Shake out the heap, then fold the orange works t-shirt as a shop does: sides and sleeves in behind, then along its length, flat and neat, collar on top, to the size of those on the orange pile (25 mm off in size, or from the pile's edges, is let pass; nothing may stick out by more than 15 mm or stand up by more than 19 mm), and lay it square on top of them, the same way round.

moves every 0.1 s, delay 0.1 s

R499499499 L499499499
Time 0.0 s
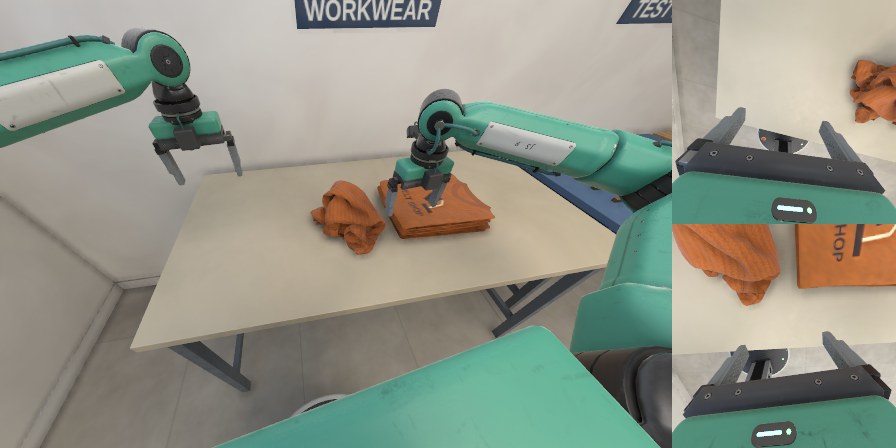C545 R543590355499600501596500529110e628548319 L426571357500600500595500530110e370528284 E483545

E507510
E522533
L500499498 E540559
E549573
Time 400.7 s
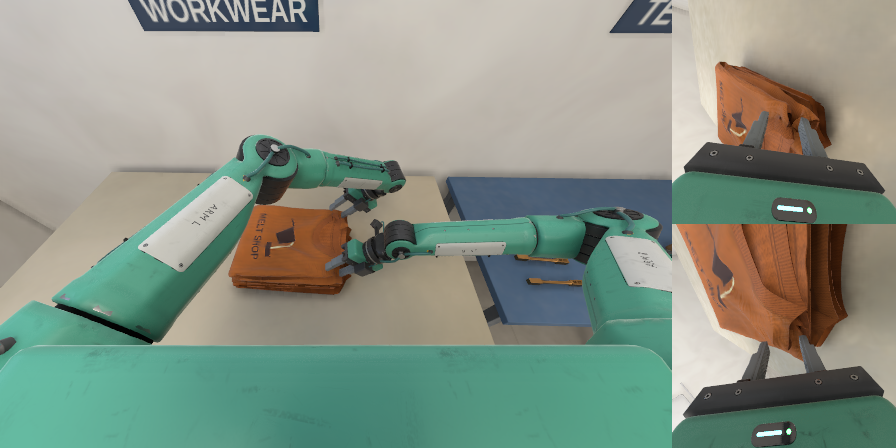C553 R494646321429571499571571501044e622585307 L495646374429571500571571501045e463565330 E500553

hold
hold
R497505499 L497500499
R495505499 L495500499
R493505499 L493500499
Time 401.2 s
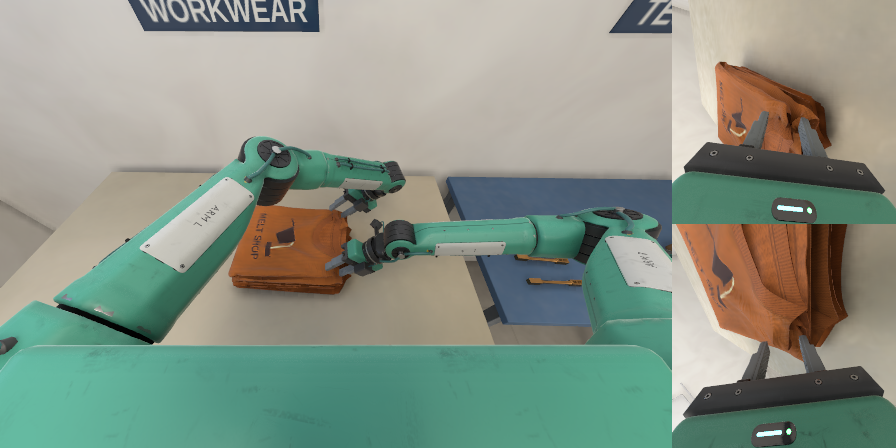C553 R494647321429571499571571501044e621585307 L495647374429570499570571501045e464566330 E500553

R490505499 L491500500
R488505498 L490500500
R488505498 L490500499
R489505498 L491500499
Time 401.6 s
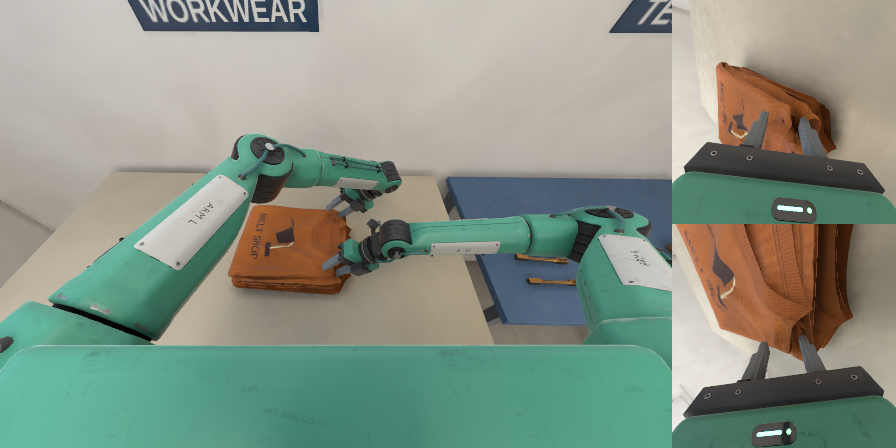C553 R492647321430571499571570501045e619586308 L492647374429570499570571501045e461565331 E500553

R489505498 L491500499
R490505498 L493500499
R492505498 L494500500
R494505498
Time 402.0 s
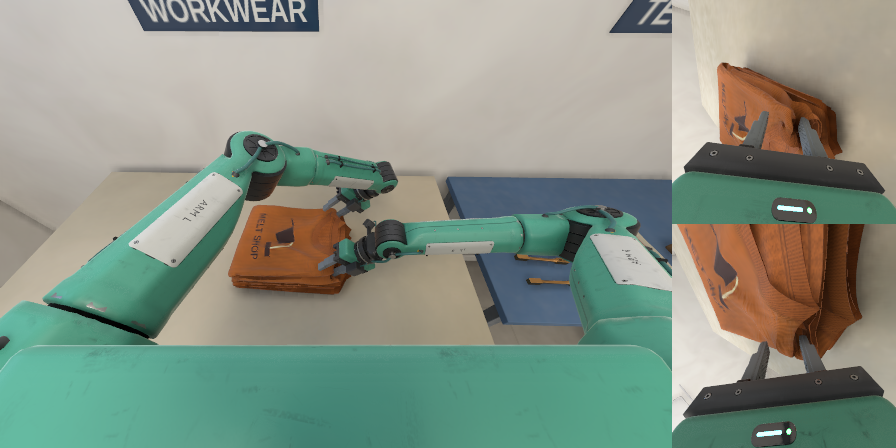C553 R489647321430571499571570501045e617587309 L490647374429571499571571501045e458565331 E500553

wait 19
L498500499
hold
hold
hold
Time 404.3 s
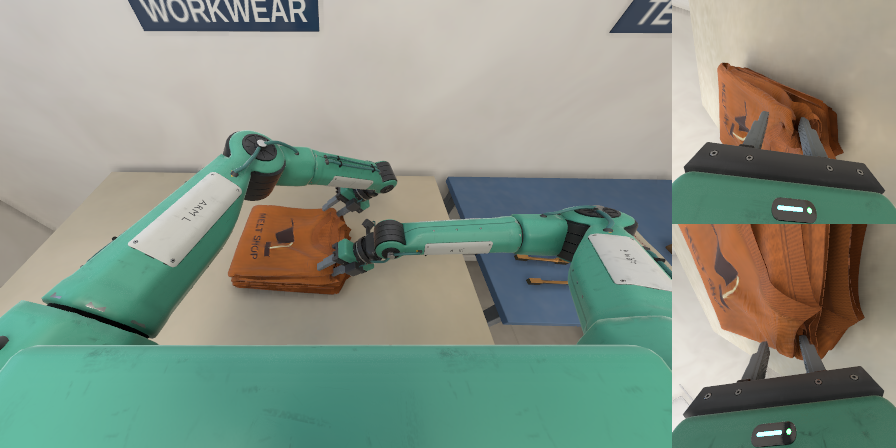C553 R489647321430571499571570501045e617588310 L489647374429570499570571501045e457565332 E500553

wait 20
R497504498 L498500499
R496503498 L497499499
R495501498 L496498500
R495500498 L495498500
R495499498 L496498499
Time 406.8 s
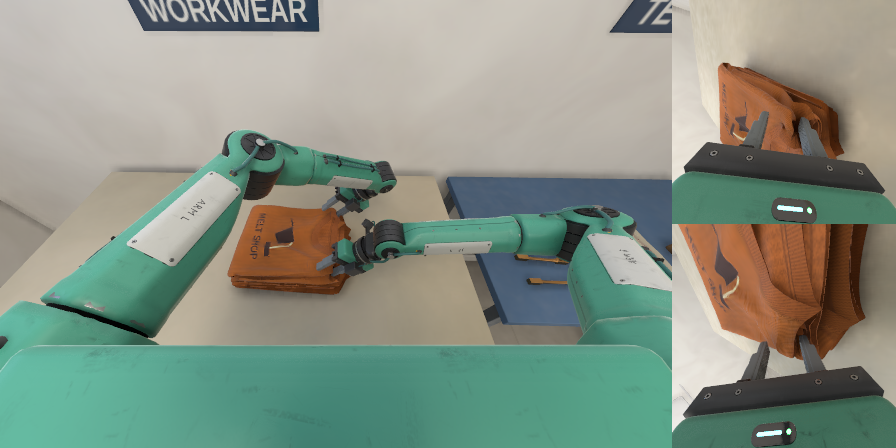C553 R488646321430571499571570501045e616588310 L489647374429570499570571501045e457564332 E500553

R497498498 L497498498
hold
L499499499
hold
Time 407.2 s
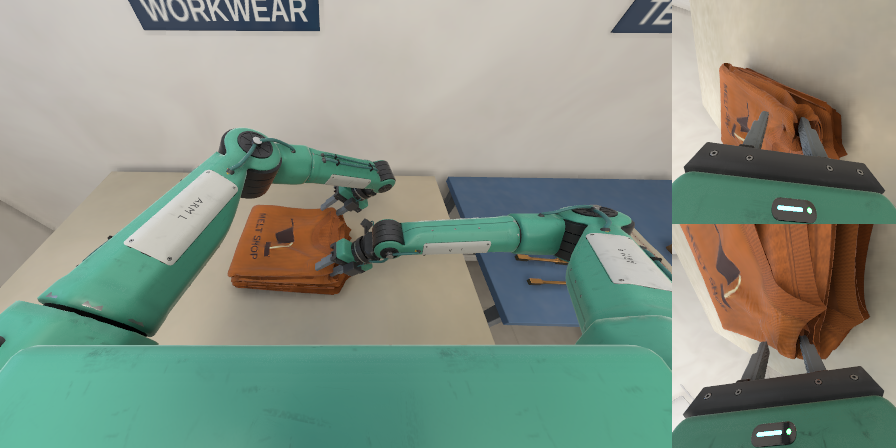C553 R488646320430571499571571501045e616588310 L488646373429570499570571501045e456564332 E500553

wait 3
R498500499
hold
hold
R499500499
hold
hold
R500501499500500500491 L500500499500500500491
R502502499500500500482 L502502499500500500482
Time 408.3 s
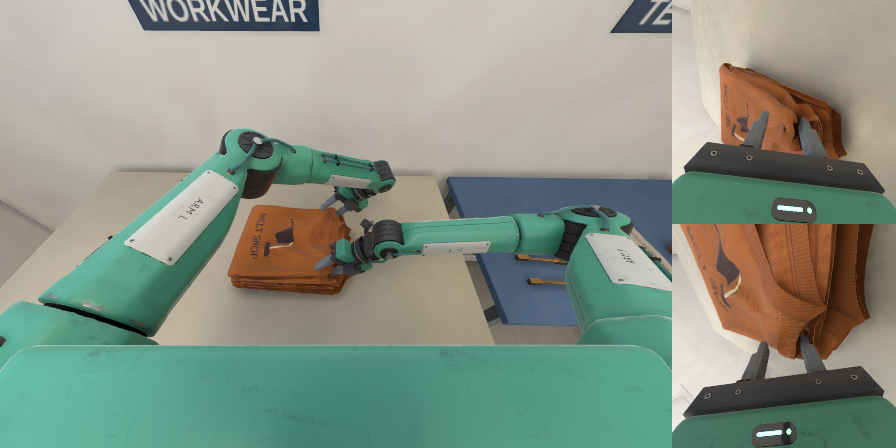C553 R487646320429571499571571501045e616588310 L488646374429570499570571501045e456564332 E500553

R503503498 L503503499
R503503499500500500490 L503503499500500500492
R503503499500500500490 L502502499e506502497
R502503499500500500493 L502502498500500499490e508502499
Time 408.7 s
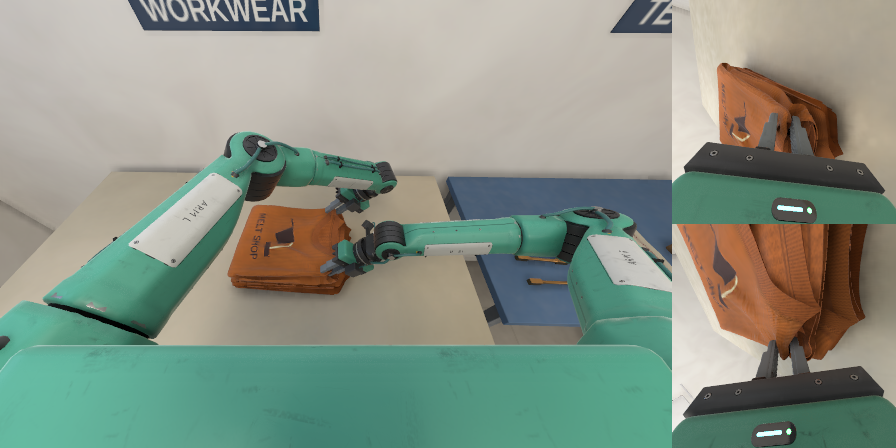C553 R489647320429571499571571501018e617588309 L490647374429570499570571501019e458565331 E500553

R502503499 L502502499501500499491
R502503499500500500497 L503503499500500500497
R502502499e501497500 L502502499500500500500
R502502499e500496501 L502502498
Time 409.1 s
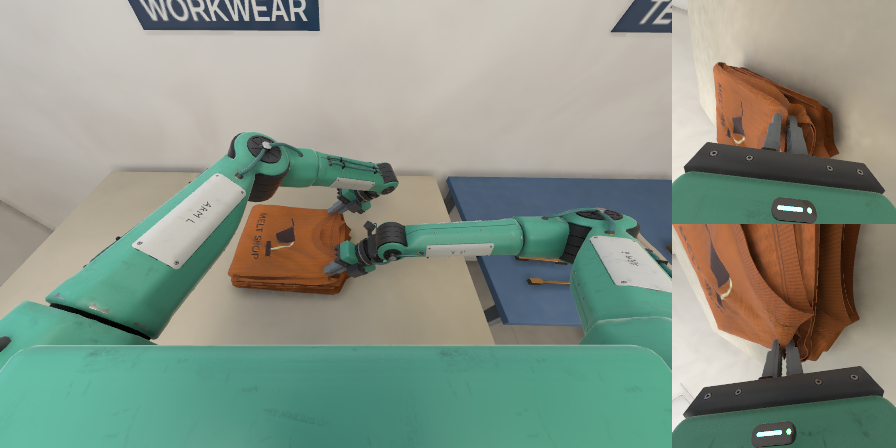C553 R490648320429571499571571501007e618588308 L491648374429571499571571501005e460565331 E500553

L500501499500500500503
hold
hold
L500499498500500499495
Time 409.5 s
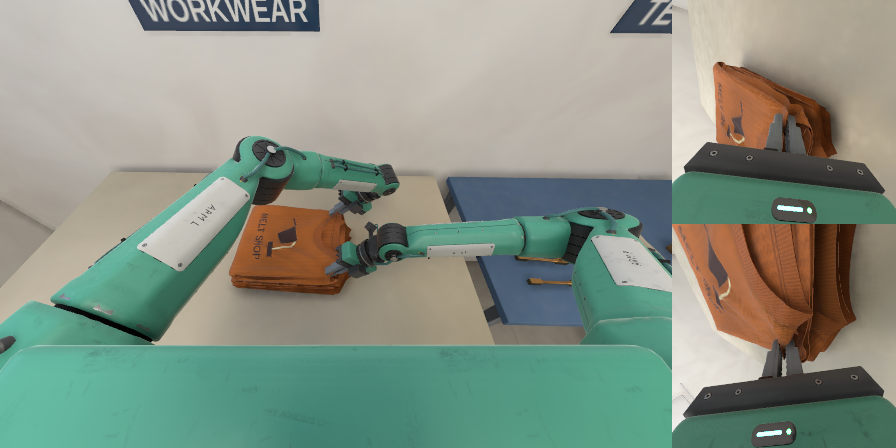C553 R491649320429570499570571501007e618588308 L491649374429570499570571501006e461566330 E500553

hold
L500500499
R500500499
hold
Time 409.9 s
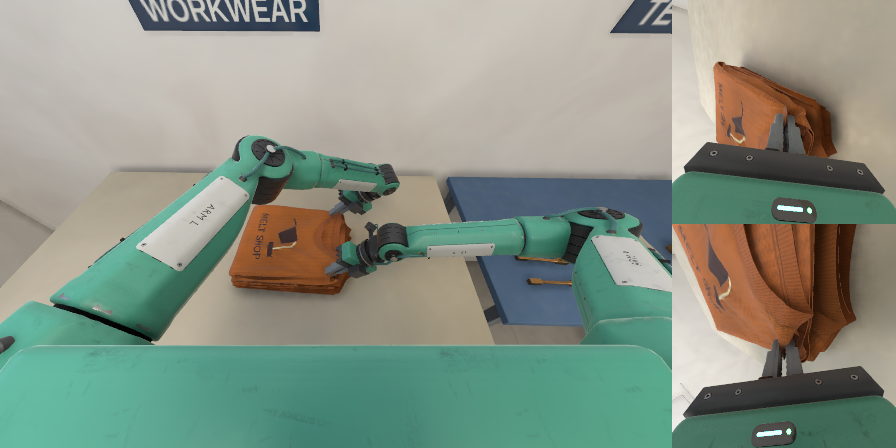C553 R491649320429571499571571501007e619588308 L492649374429570499570571501004e461566330 E500553

hold
hold
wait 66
R501500499 L501500499
R502500499 L502500499
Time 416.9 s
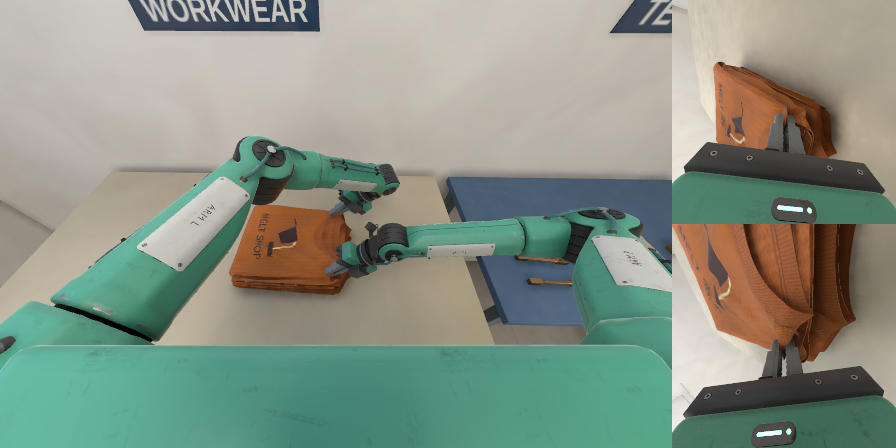C553 R491649320429571499571571501007e619588308 L492649374429570499570571501004e461566330 E500553

R504500499 L505500498
R506499499 L506500498
R507499498 L507500498
R506500498 L507499499
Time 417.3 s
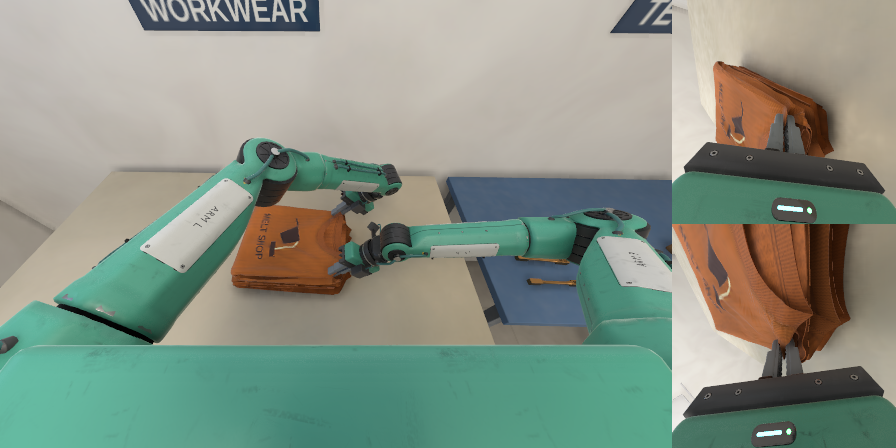C553 R493649320429570499570571501007e620587307 L494649374429570499570571501004e463567330 E500553

R505500498 L507499499
R506500499 L507499499
R506499499 L507498499
R506498499 L507497499
